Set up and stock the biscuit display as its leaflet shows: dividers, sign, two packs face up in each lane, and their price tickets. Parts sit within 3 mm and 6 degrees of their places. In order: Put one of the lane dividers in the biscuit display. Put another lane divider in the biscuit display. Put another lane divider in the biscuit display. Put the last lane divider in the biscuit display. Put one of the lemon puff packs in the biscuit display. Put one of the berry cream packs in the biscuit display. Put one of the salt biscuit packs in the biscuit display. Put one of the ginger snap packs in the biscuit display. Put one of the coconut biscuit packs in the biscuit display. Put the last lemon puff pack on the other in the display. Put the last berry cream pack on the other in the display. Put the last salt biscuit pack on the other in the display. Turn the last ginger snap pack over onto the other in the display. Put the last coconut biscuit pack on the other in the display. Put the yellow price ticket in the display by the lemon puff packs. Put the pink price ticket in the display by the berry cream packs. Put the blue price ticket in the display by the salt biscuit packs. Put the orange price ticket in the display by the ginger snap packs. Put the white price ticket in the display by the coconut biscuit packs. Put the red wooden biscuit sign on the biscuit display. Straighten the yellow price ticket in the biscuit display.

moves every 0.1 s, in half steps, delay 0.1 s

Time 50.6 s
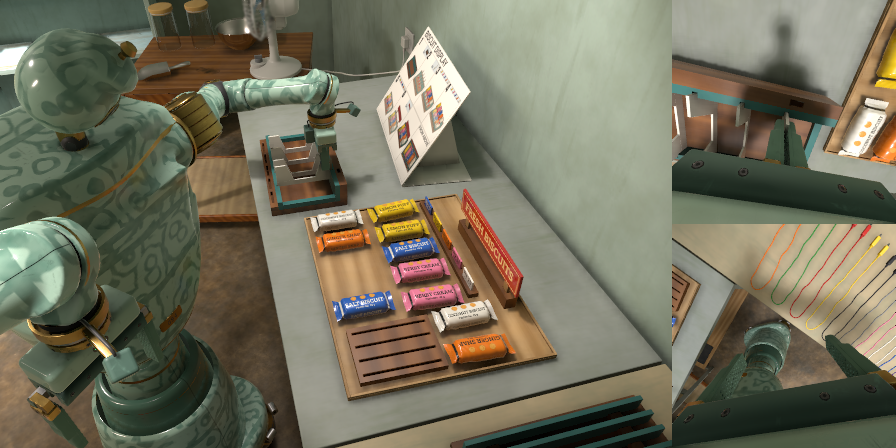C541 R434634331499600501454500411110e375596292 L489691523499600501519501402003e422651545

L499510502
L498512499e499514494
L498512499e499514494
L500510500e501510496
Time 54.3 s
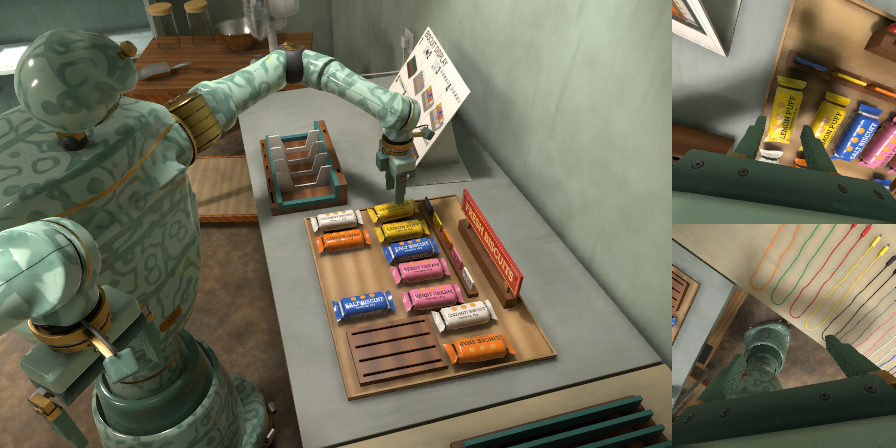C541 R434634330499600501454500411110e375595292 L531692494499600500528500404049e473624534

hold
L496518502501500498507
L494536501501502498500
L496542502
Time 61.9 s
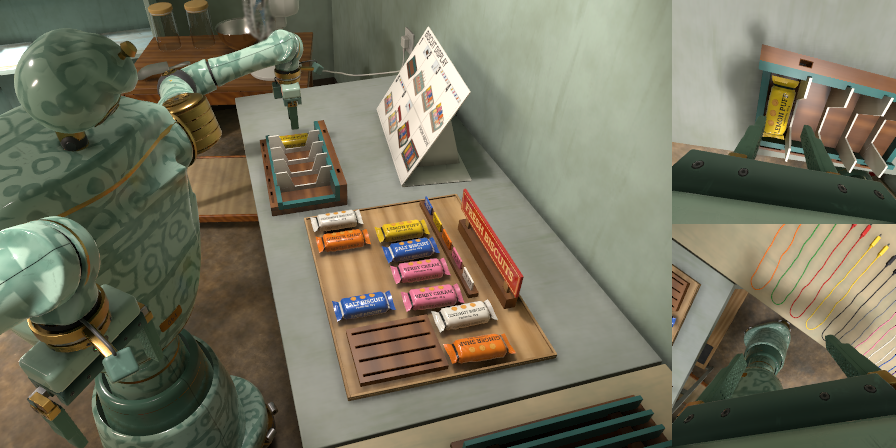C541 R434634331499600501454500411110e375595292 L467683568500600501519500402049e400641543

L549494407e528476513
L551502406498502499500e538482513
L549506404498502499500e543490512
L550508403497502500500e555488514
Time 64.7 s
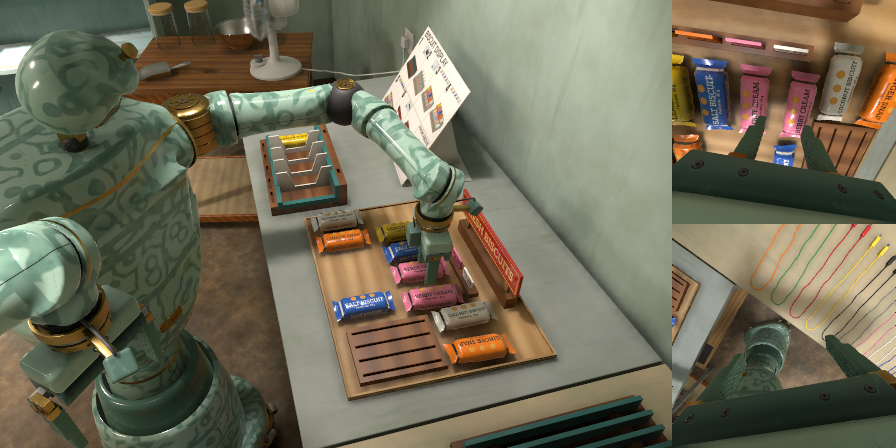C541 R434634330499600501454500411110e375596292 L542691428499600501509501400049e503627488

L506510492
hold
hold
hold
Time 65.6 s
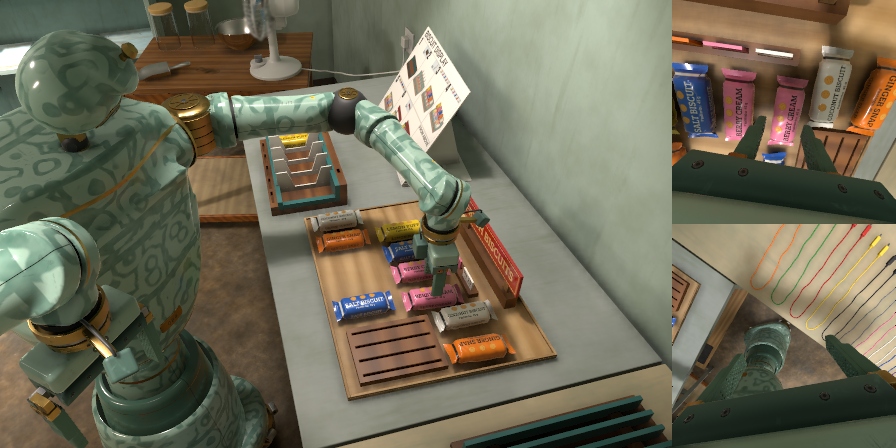C541 R434634330499600501454500411110e375596292 L544694425500600500509500400049e503629484

hold
hold
L501516498501494498503
L502532497501490498500
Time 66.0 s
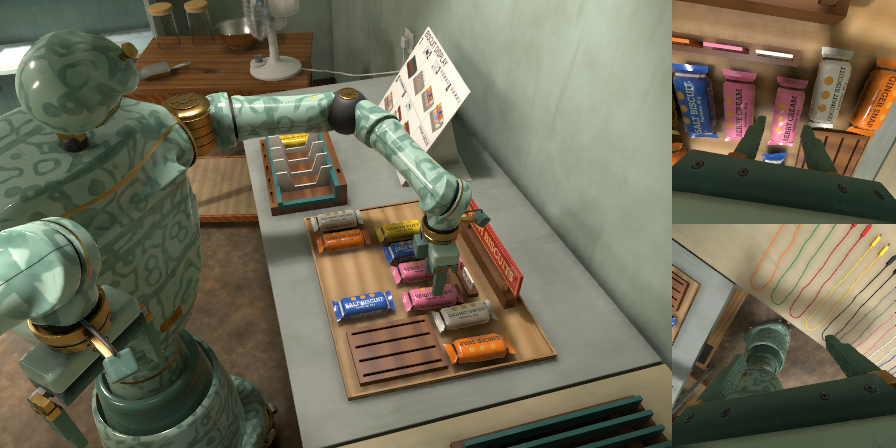C541 R434634330499600501454500411110e375596292 L545694425500600500510500400051e503629484

L500538497501492498500
L500536500
L500526500
L499518502
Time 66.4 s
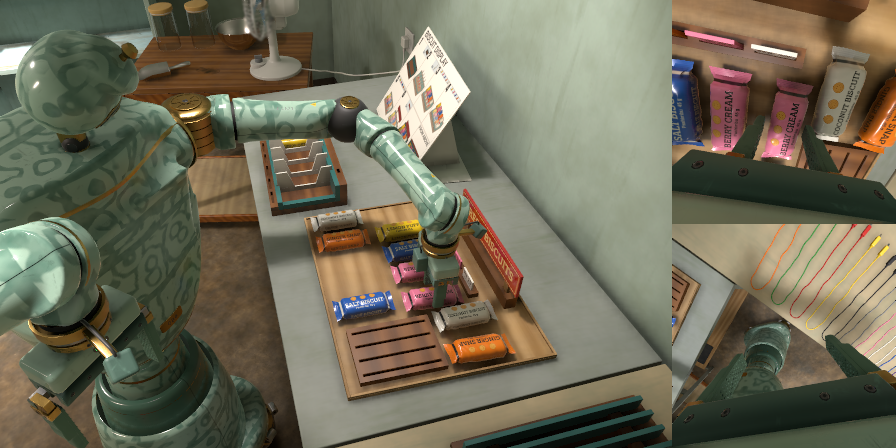C541 R434634330499600501454500411110e375596292 L545702425501600502515501401052e504632482

hold
hold
hold
L500500500500500500488
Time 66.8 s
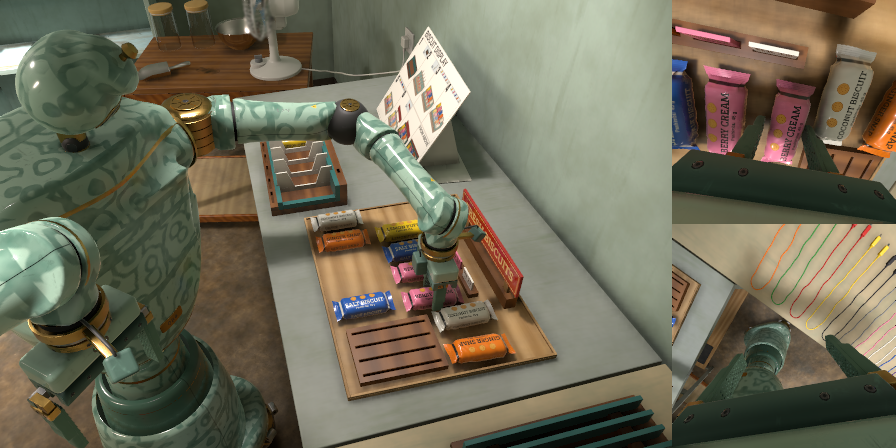C541 R434634330499600501454500411110e375596292 L545704425501600501515501401052e503634482

hold
hold
L497500500500500500497
hold
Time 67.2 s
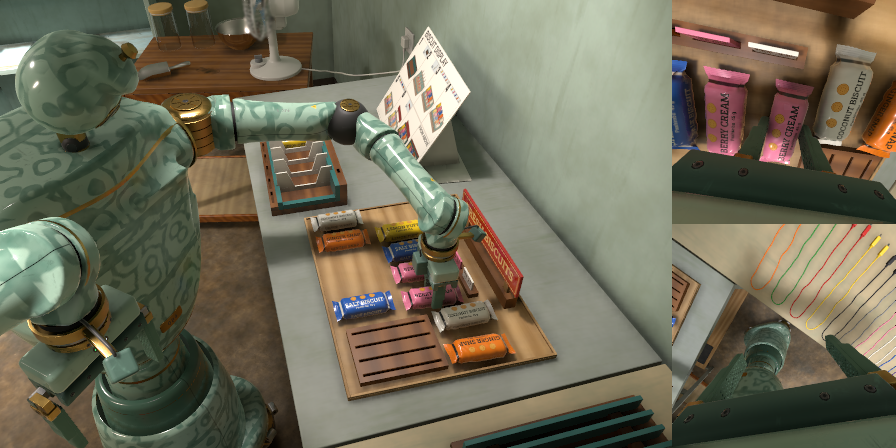C541 R434634330499600501454500411110e375596292 L545704425501600501515501401042e503634482

hold
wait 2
L500470500
L499440502
L495416506
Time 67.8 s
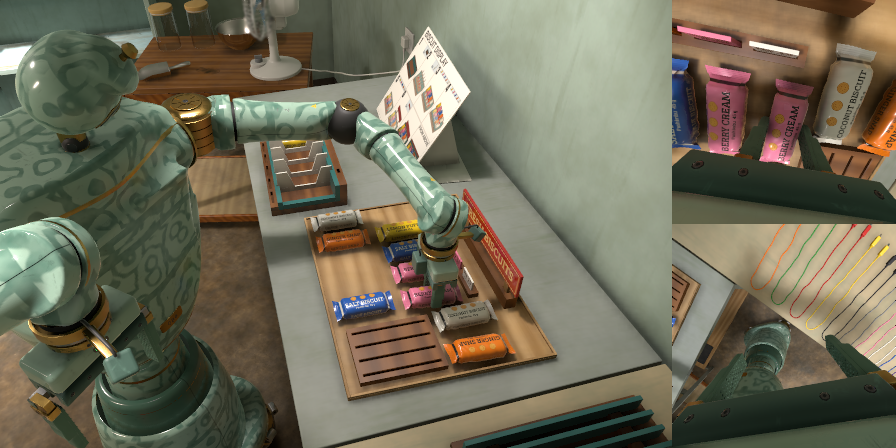C541 R434634330499600501454500411110e375596292 L545702425501600502514501401041e504633482

L488406519
L476416542
L461440566
L452464584499498502500
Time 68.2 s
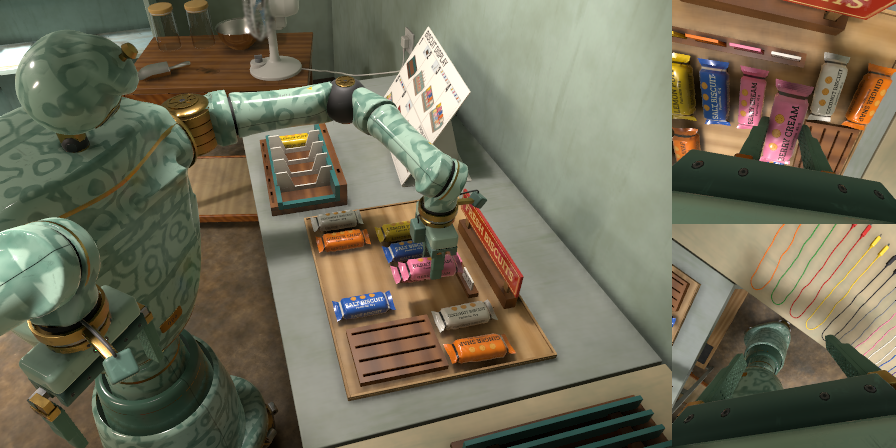C541 R434634330499600501454500411110e375596292 L542683429502600501514501401041e502623490

L447484590
L445496594
L445500594
L445500594
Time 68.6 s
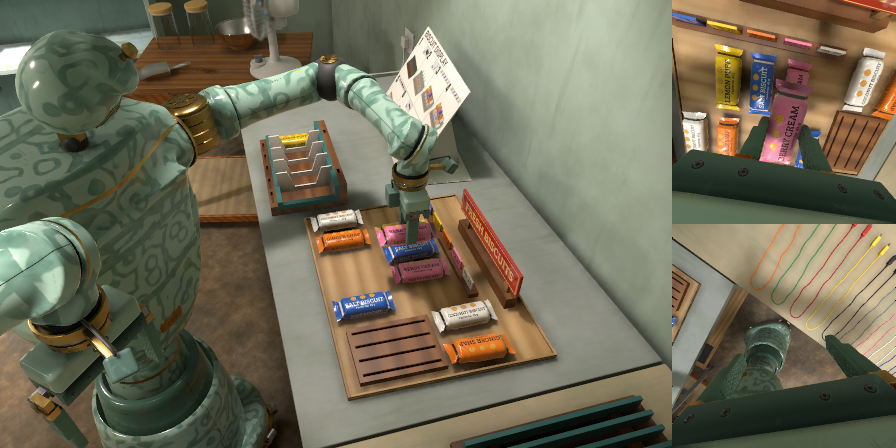C541 R434634331499600501454501411110e375596292 L531679448502600500515500401041e494622510

L445500594
L445500596500498503500
L447500595
L445500594
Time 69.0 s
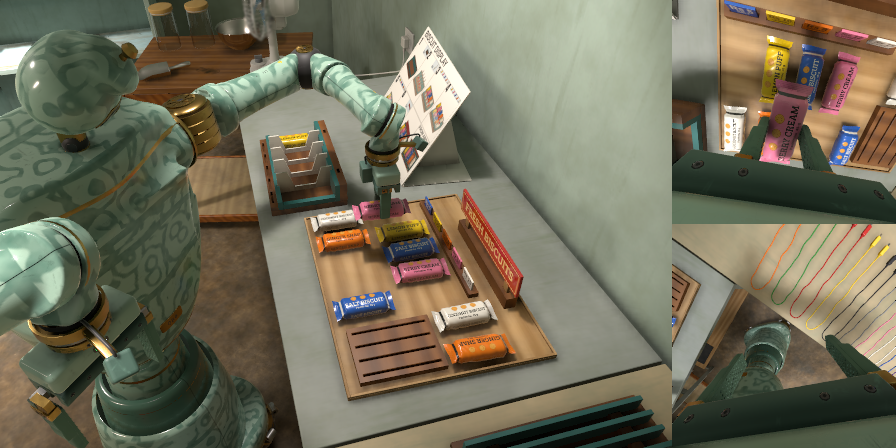C541 R434634330499600501454501411110e375596292 L520679468501600500516500401041e479624529

L445500594
L447500595502498501500
L448500593
L447500595e400524537
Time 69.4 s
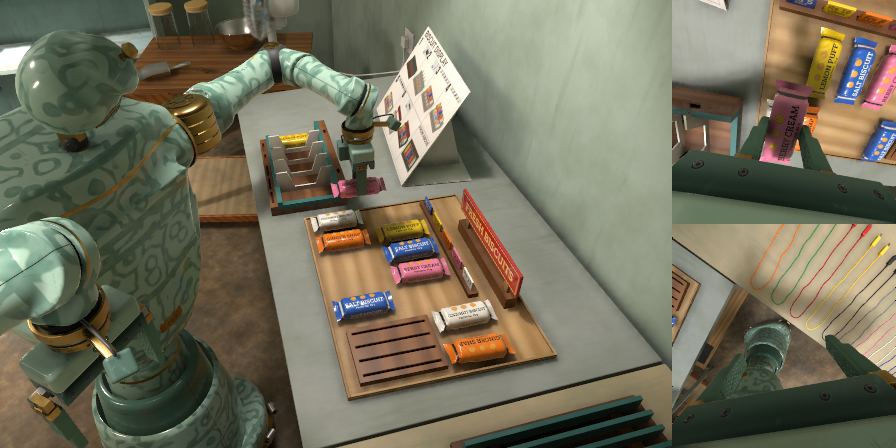C541 R434634331499600501454500411110e375596292 L508679488501600500517500401041e459627542

L445500596e394528528
L445500594e396526519
L445500594502498501500e396520512
L446498592e402516504
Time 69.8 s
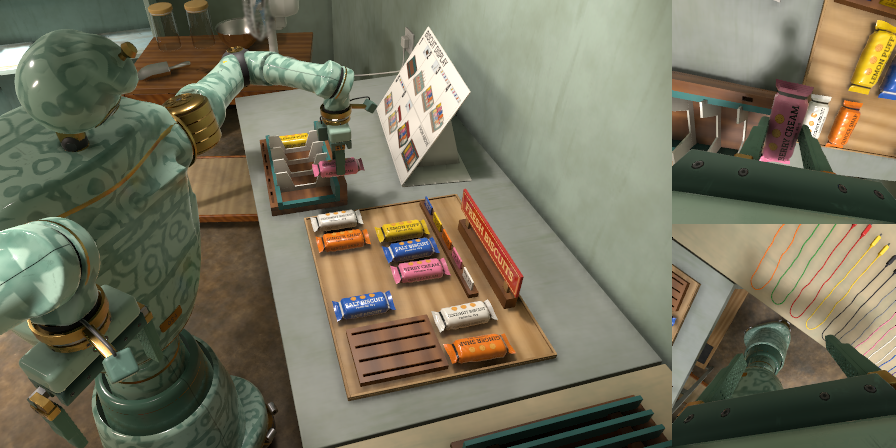C541 R434634331499600501454500411110e375596292 L496679509501600500517499401041e436633549

L445498596e411520496
L445500596e414522491
L447500595e422520487
L447500595502498501500e429518485
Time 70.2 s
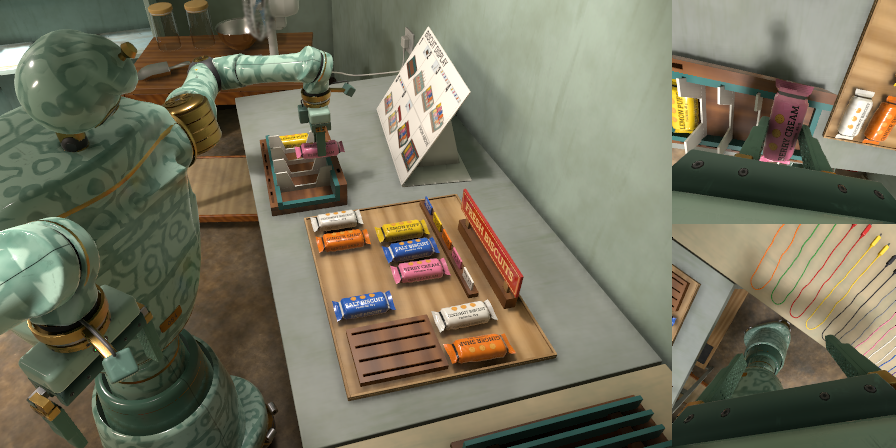C541 R434634331499600501454500411110e375596292 L485679528501600499517499402041e416638548

L448502593e445518484
L450504590e455520484
L452508584e465524484
L463514562
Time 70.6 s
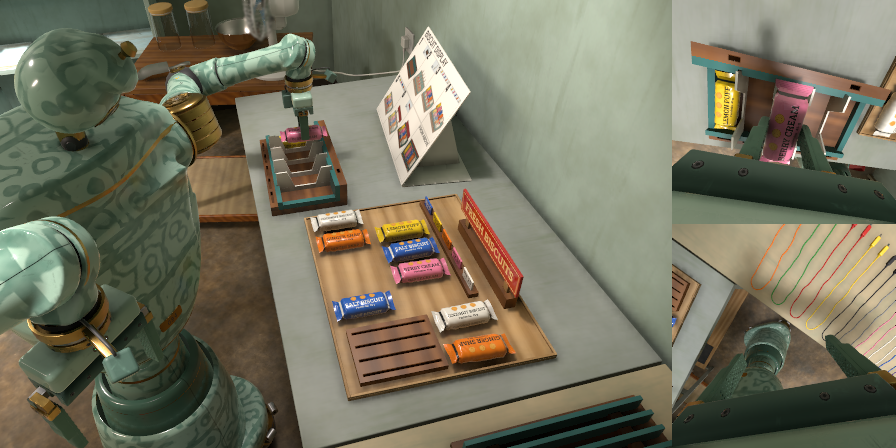C541 R434634331499600501454500411110e375595292 L474679548500600499518499402041e403642544

L478518539
L490512520
hold
hold
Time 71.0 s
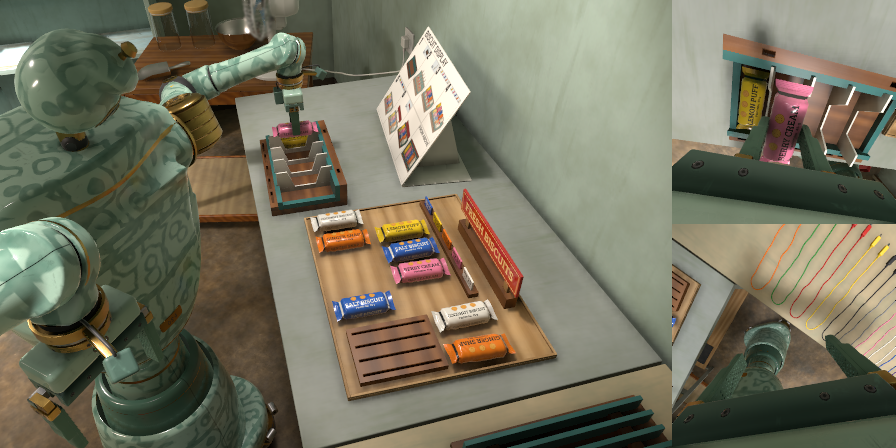C541 R434634331499600501454500411110e375596292 L468683557500600499518499402041e400646542

hold
hold
L500512500
L500526500501498498500
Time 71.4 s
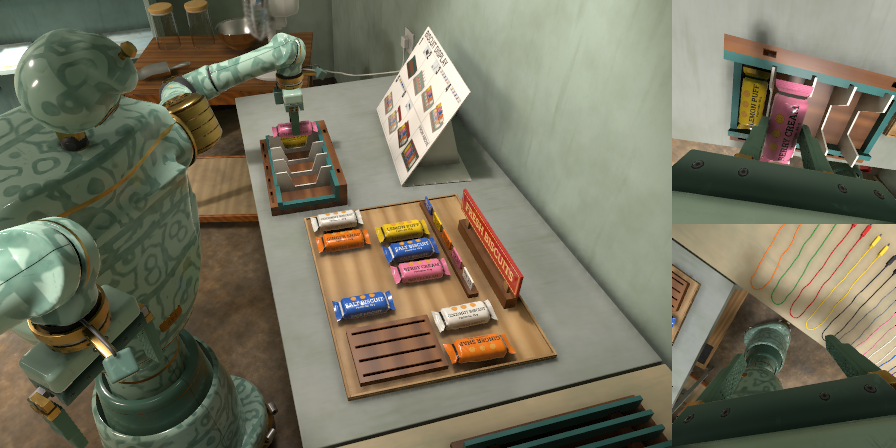C541 R434634331499600501454500411110e375596292 L468683557500600500518500402041e400646542

L500540500
L500550500e492508494
L500552500e485470504
L499550502e485466506
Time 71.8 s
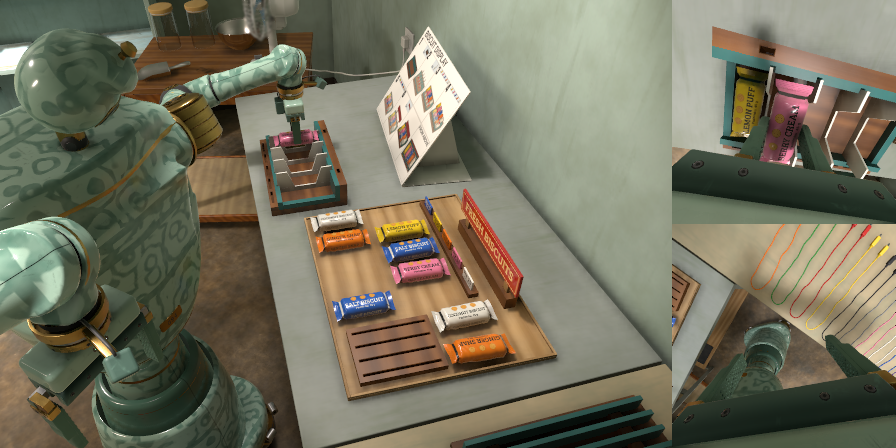C541 R434634331499600501454500411110e375596292 L468691557500600500519500402041e399650541

L499540502e492484504
L499528502e497498500
L499516502
L500510500
